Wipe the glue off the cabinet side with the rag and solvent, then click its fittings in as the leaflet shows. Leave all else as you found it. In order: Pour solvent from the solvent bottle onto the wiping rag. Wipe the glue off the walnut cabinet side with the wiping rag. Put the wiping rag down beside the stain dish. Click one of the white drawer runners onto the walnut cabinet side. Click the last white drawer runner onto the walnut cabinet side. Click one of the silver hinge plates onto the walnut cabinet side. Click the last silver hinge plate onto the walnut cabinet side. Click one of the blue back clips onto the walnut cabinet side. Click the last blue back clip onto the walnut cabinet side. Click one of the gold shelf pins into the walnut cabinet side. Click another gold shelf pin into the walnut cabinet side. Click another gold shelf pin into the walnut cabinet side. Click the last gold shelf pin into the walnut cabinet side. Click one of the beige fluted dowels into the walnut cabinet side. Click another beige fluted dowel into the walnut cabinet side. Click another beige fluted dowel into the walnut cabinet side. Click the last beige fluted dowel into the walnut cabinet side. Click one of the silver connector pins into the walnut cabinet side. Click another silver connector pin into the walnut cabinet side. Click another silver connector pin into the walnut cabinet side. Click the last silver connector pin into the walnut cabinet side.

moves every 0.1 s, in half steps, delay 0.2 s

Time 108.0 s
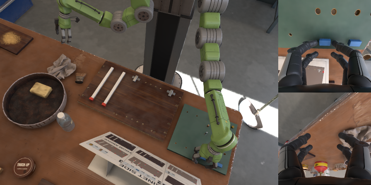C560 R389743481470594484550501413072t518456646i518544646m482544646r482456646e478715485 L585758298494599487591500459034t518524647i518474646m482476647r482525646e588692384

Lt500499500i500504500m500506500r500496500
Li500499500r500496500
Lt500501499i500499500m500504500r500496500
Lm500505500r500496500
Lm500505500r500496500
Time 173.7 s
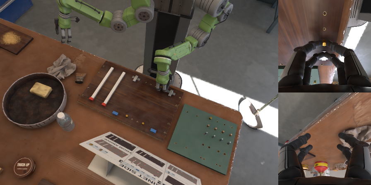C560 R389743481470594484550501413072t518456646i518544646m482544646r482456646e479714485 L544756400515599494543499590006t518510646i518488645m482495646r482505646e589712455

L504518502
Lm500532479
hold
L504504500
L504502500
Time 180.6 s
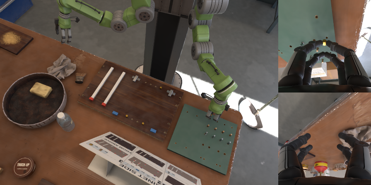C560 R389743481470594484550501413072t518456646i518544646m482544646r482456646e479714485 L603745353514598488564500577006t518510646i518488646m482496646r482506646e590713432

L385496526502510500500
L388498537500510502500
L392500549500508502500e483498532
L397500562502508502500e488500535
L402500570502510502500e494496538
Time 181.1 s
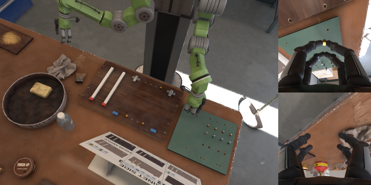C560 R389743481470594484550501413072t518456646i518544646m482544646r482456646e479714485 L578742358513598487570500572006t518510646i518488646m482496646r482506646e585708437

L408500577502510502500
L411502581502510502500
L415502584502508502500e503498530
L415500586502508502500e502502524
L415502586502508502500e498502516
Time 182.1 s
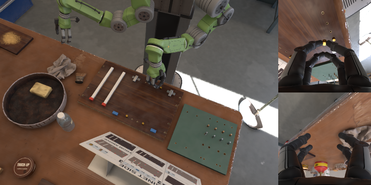C560 R389743481470594484550501413072t518456646i518544646m482544646r482456646e479714485 L529743400511598485580500559006t518510646i518488646m482496646r482506646e583706450

L475550526
L491546511502502502500
L500530502
L502514500
hold
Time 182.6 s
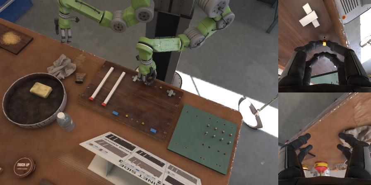C560 R389743481470594484550501413072t518456646i518544646m482544646r482456646e479714485 L521752408511598485582500557006t518510646i518488646m482496646r482506646e581709451

hold
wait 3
L504500500
hold
hold
hold
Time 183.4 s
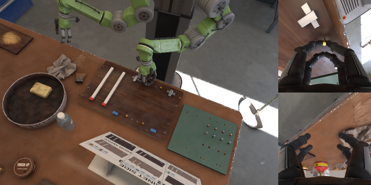C560 R389743481470594484550501413072t518456646i518544646m482544646r482456646e479714485 L521754408510598485582500557006t518510646i518488646m482496646r482506646e582710451

L502502500502500502500
L502506500504500504500
L504508500504500504500
L504508500
L502508500
L502510502
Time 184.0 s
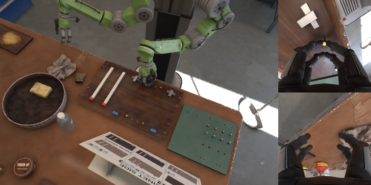C560 R389743481470594484550501413072t518456646i518544646m482544646r482456646e479714485 L521755408508599487582501557006t518510646i518488646m482496646r482506646e582711451

hold
hold
hold
L504508500t500480489i500530483m500530480r500471481
L504514500t500479489i500531482m500532479r500470480
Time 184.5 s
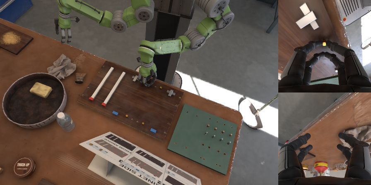C560 R389743481470594484550501413072t518456646i518544646m482544646r482456646e479714485 L521756408507599487582501557006t518510645i518488646m482496646r482506646e583712452

L504516502m500532478r500469480
L504518502i500531482
hold
hold
L504504500
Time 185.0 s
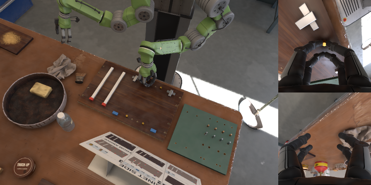C560 R389743481470594484550501413072t518456646i518544646m482544646r482456646e479714485 L521758409507599487582501557005t518509645i518488645m482496646r482506646e583712452

L504502500
L504502500
hold
L504502500
hold
Lt500484492i500524488m500525485r500476486
L502500500t500494498i500509497m500509496r500491496
Lt500501500i500499500m500499500r500501500
Lt500501500m500499500r500501500
Lt500501500i500499500m500499500r500501500
L502500500t500502500i500498500m500498500r500502500
Lt500506500i500495500m500494500r500507500
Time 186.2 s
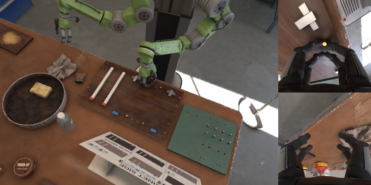C560 R389743481470594484550501413072t518456646i518544646m482544646r482456646e479714485 L521758409508599487582501557010t518512646i518486646m482494647r482508646e583712452

L502498500t500508500i500493500m500489500r500509500
L502494500t500505500i500495500
L504478500t500501500i500499500
L506460497i500502500r500502500
L522450482500498500500
L542452464500496498500
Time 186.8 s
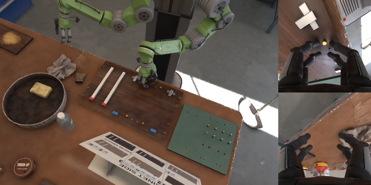C560 R389743481470594484550501413072t518456646i518544646m482544646r482456646e479714485 L521756408508599487582501557023t518519646i518480646m482483647r482517646e583712452

L562468444498494498500
L576488429498494498500
L584498424496494498500
L584500422496494498500e503520492
L584500422496494496500
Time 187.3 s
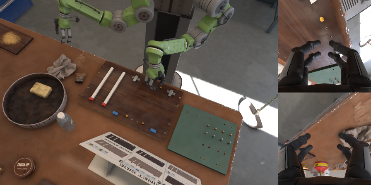C560 R389743481470594484550501413072t518456646i518544646m482544646r482456646e479714485 L532747398509599487581501559020t518518646i518482646m482482647r482518646e584708451

L585500420496494496500
L585496420494494495500
L586498422494494497500
L586498424496492498500
L588498425496492498500
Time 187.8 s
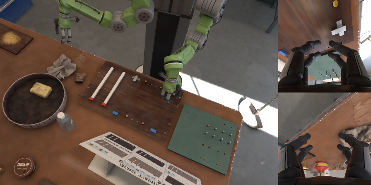C560 R389743481470594484550501413072t518456646i518544646m482544646r482456646e478715485 L553747377512598486577500563020t518518646i518482646m482482647r482518646e584712448

L590498427494494495500
L592498431494494495500
L595498435496494496500
L597498438496492496500
L600498442494492495500
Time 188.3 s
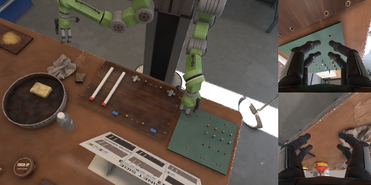C560 R389743481470594484550501413072t518456646i518544646m482544646r482456646e478715485 L576747358514598484573500568020t518518646i518482646m482482647r482518646e584713437

L602498446494492495500
L604498450494494495500
L605498452494494495500
L605498452494492495500
L603498454496492496500
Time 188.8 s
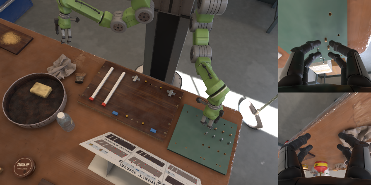C560 R389743481470594484550501413072t518456646i518544646m482544646r482456646e478715485 L601747343518597483569500573020t518518646i518482646m482482647r482518646e589713425

L595500459496494496500
L580502466496494496500
L557510476496496498500
L536514484496498498500
L517510494
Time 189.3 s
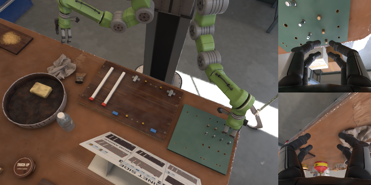C560 R389743481470594484550501413072t518456646i518544646m482544646r482456646e478715485 L626747332522596483564499577020t518518646i518482646m482482647r482518646e597711414

L504502498
hold
hold
hold
hold
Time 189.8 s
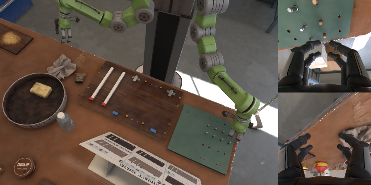C560 R389743481470594484550501413072t518456646i518544646m482544646r482456646e478715485 L631749329523596482563500577020t518518646i518482646m482482647r482518646e599711413

L498500502
hold
hold
hold
Re504490500 L500516502m500503499r500499500e499494506
L500532502t500495498i500508498m500510496r500491497e499500510
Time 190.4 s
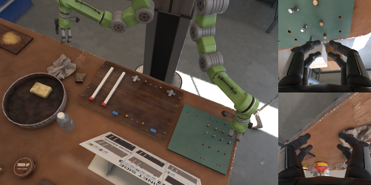C560 R389743481470594484550501413072t518456646i518544646m482544646r482456646e478715485 L630749329523596481563500577020t518518646i518482646m482482647r482518646e599711413

L500538502t500499501i500501501m500501500r500498500e499508506
L500532502t500496499i500506498m500506498r500494498
L502514500t500490496i500514494m500514494r500486494
Lt500500501i500499501m500497501r500503501
L500498502i500494503
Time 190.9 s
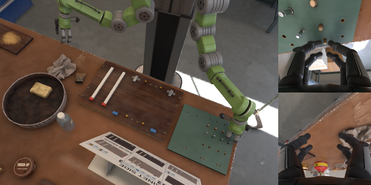C560 R389743481470594484550501413072t518456646i518544646m482544646r482456646e479714485 L630756329523596482563500577012t518515646i518487645m482488645r482512645e598712414

Lt500505503i500492504
Lt500502500i500496501
Lt500496500i500503500m500502501r500498501
Lt500494499i500506499m500504500r500496500
Lt500495500i500506500m500505500r500495500
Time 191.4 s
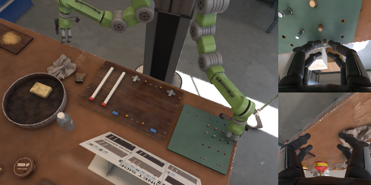C560 R389743481470594484550501413072t518456646i518544646m482544646r482456646e479714485 L630756329523596481563500577016t518516647i518484647m482485646r482515646e598713414

L502498502t500495500i500505500m500506500r500495500
Lt500495500i500505500m500505500r500495500
Lt500501500i500500499m500505500r500495500
L500500502t500501499i500500499m500505500r500495500
Lt500495498i500507497m500504498r500496498
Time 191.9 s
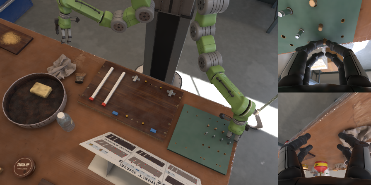C560 R389743481470594484550501413072t518456646i518544646m482544646r482456646e479714485 L630756329523596481563500577005t518509647i518489648m482492647r482509647e598713414

Lt500490496i500513495m500509495r500491495
Lt500487495i500518493m500515492r500486492
L500494502
L500476502t500488495i500517492
L498456502m500513493
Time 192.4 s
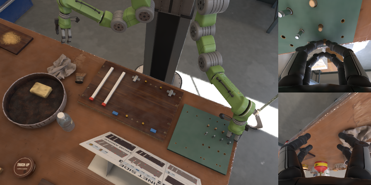C560 R389743481470594484550501413072t518456646i518544646m482544646r482456646e479714485 L630756329523596481563500577002t518509647i518490647m482495646r482506646e598713414

L489442505
L477440512500504500500
L458452518500512500500
L439468524502522500500
L414486531502530500500
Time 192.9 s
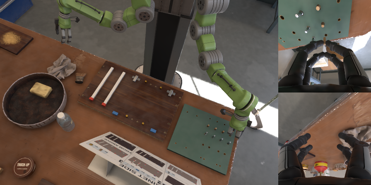C560 R389743481470594484550501413072t518456646i518544646m482544646r482456646e479714485 L627744331523595480565500576002t518509647i518490647m482495645r482506646e598709414

L400496536502532500500
L391500539502534502500
L391500539500534502500
L391502539500534502500
L391502541502534500500
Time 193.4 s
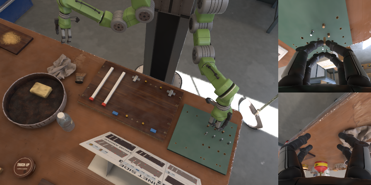C560 R389743481470594484550501413072t518456646i518544646m482544646r482456646e479714485 L606741338518595476581500559002t518509647i518490647m482495645r482506646e591711424

L391500539502534500500
L391502539502534502500
L391500539502534502500
L391502541502534502500
L391500539502534502500
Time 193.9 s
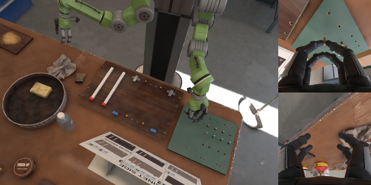C560 R389743481470594484550501413072t518456646i518544646m482544646r482456646e479714485 L575742349509595471596500530002t518509647i518490647m482495645r482506646e585713435

L391500539502534502500
L391500539500534502500
L391502539500534502500
L391500539500534502500
L391500539502534500500
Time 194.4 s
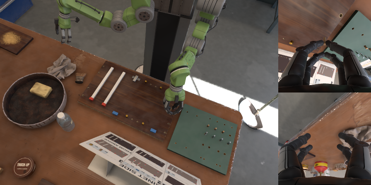C560 R389743481470594484550501413072t518456646i518544646m482544646r482456646e479714485 L550741358501595470600500503002t518509647i518490647m482495645r482506646e581713439

L394500537502534500500
L394500537502534502500
L392500537500534502500
L394500537500534502500
L393498539500534502500
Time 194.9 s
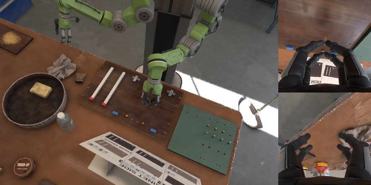C560 R389743481470594484550501413072t518456646i518544646m482544646r482456646e479714485 L519742369492596472596499471002t518509647i518490647m482495645r482506646e573712438

L393498539502534502500
L394498537502534502500
L394498537500534502500
L394498537500534502500
L394498537500534502500
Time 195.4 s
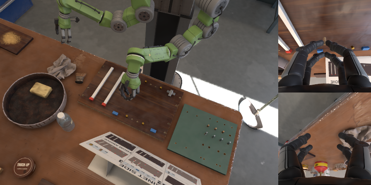C560 R389743481470594484550501413072t518456646i518544646m482544646r482456646e479714485 L491742378485596476583499444002t518509647i518490647m482495645r482506646e561709435

L394498537500534502500
L394498537500534504500
L394498535500534504500
L394498535500534502500
L394496537500534502500
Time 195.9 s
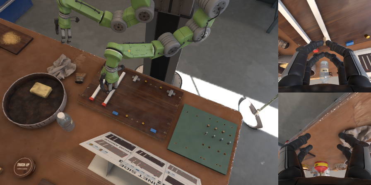C560 R389743481470594484550501413072t518456646i518544646m482544646r482456646e479714485 L462742388478596481563499422002t518509647i518490647m482495645r482506646e545703433

L398498536500532502500
L410506531500530504500
L431516523500526504500
L454530515500516504500
L473538509500508502500
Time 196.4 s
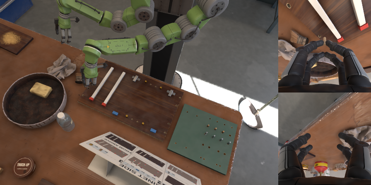C560 R389743481470594484550501413072t518456646i518544646m482544646r482456646e479714485 L438742397474596488541499409002t518509647i518490647m482495645r482506646e526692431

L489538505500502502500
L496530502
L502518500
hold
hold
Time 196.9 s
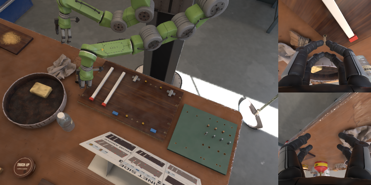C560 R389743481470594484550501413072t518456646i518544646m482544646r482456646e479714485 L431751400473596490534500406002t518509647i518490647m482495645r482506646e521690431

hold
hold
hold
L506498501
hold
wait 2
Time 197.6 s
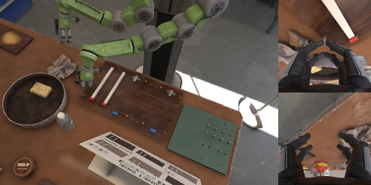C560 R389743481470594484550501413072t518456646i518544646m482544646r482456646e479714485 L431752399472596490534500406002t518509647i518490647m482495645r482506646e521691431

L502502502498500500500
L502506502496500502500
L502508502
L502508502
L502508502
L504510500
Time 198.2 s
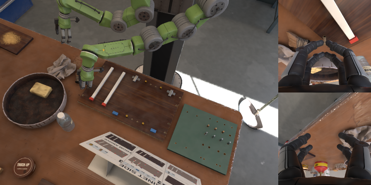C560 R389743481470594484550501413072t518456646i518544646m482544646r482456646e479714485 L431753399472595488534498406002t518509647i518490647m482495645r482506646e522692432

hold
hold
L504504502
hold
Lt500491496i500513495m500510495r500490495
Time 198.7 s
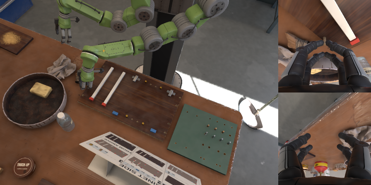C560 R389743481470594484550501413072t518456646i518544646m482544646r482456646e479714485 L431754399472595488534499406002t518509647i518491646m482495645r482506646e522693432

L504500500t500497499i500504499m500503499r500497499
L502498500t500501500i500499500m500499500r500501500
L502498500t500501500m500499500r500501500
Lt500502500i500499500m500498500r500502500
Lt500502500i500498500m500498500r500502500
L504494502500500500500t500506500i500494500m500493500r500506500
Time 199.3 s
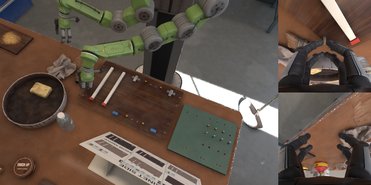C560 R389743481470594484550501413072t518456646i518544646m482544646r482456646e479714485 L431754399472595489534499406006t518510647i518489647m482493646r482508646e522692432

L504488502m500493500r500506500
L502482502t500503500i500497500r500506501
L502480502m500496501
L502480502
L502488500r500501500
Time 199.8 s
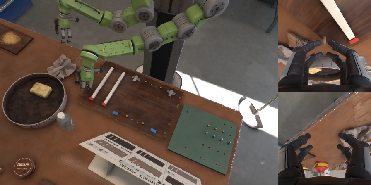C560 R389743481470594484550501413072t518456646i518544646m482544646r482456646e479714485 L431753399472595489534499406016t518516647i518484647m482487646r482513646e522692432

hold
L502498500
hold
hold
hold
Lt500494500i500506500m500505500r500495500
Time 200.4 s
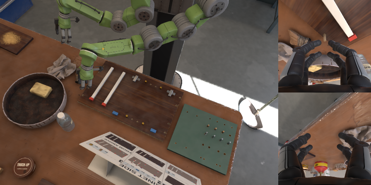C560 R389743481470594484550501413072t518456646i518544646m482544646r482456646e479714485 L431750399472595489534499406017t518516647i518484647m482484647r482516647e522691432

hold
L502500500t500494500i500506500m500506500r500495500
Lt500494500i500506500m500506500r500495500
Lt500494500i500506500m500506500r500495500
Li500506500m500506500r500495500
L504500502t500497499i500503499m500503499r500497499
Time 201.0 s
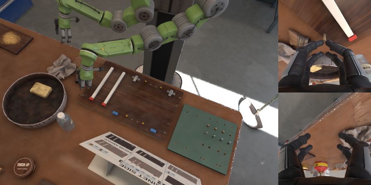C560 R389743481470594484550501413072t518456646i518544646m482544646r482456646e479714485 L431750399472595489534499406001t518508647i518491647m482491647r482510647e522691432

L504506502t500493497i500509496m500508496r500492497
L504510502t500495498i500506497m500505498r500495498
L506514503t500495498i500507497m500506498r500494498
L508518503t500492496i500511495m500509496r500491496
L508524503
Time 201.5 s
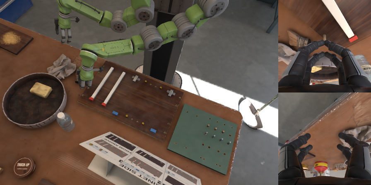C560 R389743481470594484550501413072t518456646i518544646m482544646r482456646e479714485 L431751399472595488534499406000t518505647i518493647m482494647r482507647e522691432

L508530503t500492497
L508536505m500509496
L510538505i500511496
hold
L506524501
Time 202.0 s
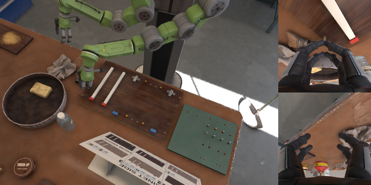C560 R389743481470594484550501413072t518456646i518544646m482544646r482456646e479714485 L431753400471595488534498406000t518504646i518493647m482495647r482506647e522692432

L504512500
L502500500
L500488500
L500484500
Lt500495498i500510496m500508497r500492497
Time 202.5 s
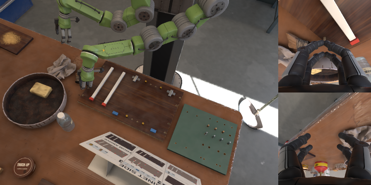C560 R389743481470594484550501413072t518456646i518544646m482544646r482456646e479714485 L431754400472595489534498406000t518504647i518492647m482495647r482506647e522692432

Lt500494497m500508496
Li500511495m500509496r500491496
Li500512495m500510496r500490496
L504496500t501493496i500513494m500510495r500490495
L508480499t501497498i500508496m500505497r500494497
L517466496500496500500t500505499i500498498m500496499r500503499
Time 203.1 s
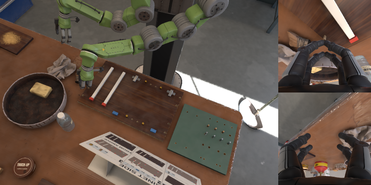C560 R389743481470594484550501413072t518456646i518544646m482544646r482456646e479714485 L431752400472595489534499406000t518504647i518493647m482495647r482506647e522692432

L541472488500486500500t500511500i500491500m500490500r500509500
L570486481502478498500t500511500i500490500m500490500r500510500
L597496472502470498500
L610498465502466498500t500502500i500497500r500503500
L616500464502464498500
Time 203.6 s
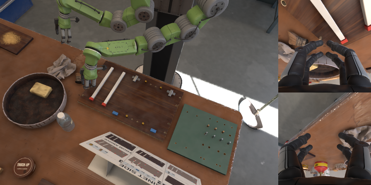C560 R389743481470594484550501413072t518456646i518544646m482544646r482456646e479714485 L439747397473595487541499409011t518514647i518487646m482487646r482513646e528695432

L615500461502464496500
L615500461502462496500
L615500461502462496500
L616500464502462496500
L616500464502464496500
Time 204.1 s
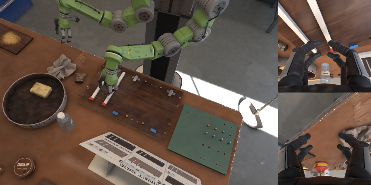C560 R389743481470594484550501413072t518456646i518544646m482544646r482456646e479714485 L467747387479596481567500426016t518516647i518484647m482484646r482516646e547705433

L617500462502464496500
L615500461502462498500
L617500462502462498500
L616500464502464496500
L617500462502464496500
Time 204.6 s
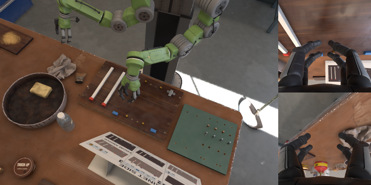C560 R389743481470594484550501413072t518456646i518544646m482544646r482456646e479714485 L496746377486596477587501451016t518516647i518484647m482484646r482516646e563708436

L615500461502462496500
L617500462502462498500
L617500462502462498500
L617500462502464498500
L616500464502464498500
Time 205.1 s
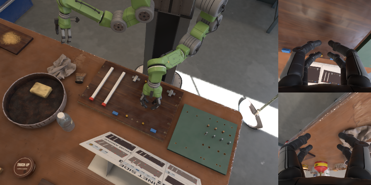C560 R389743481470594484550501413072t518456646i518544646m482544646r482456646e479714485 L525746367495597476598500481016t518516647i518484647m482484646r482516646e575709438

L616500464502464500500
L614498463502462500500
L615498461500462500500
L615498461500464498500
L614500463502464498500
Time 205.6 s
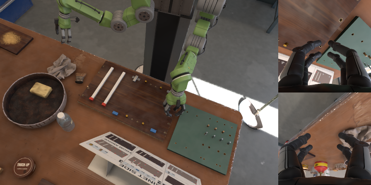C560 R389743481470594484550501413072t518456646i518544646m482544646r482456646e479714485 L552747358501598478599501510016t518516647i518484647m482484646r482516646e582708438

L615498461502464500500
L615500461502464500500
L615500461502464500500
L614498463500462500500
L615498461500462500500
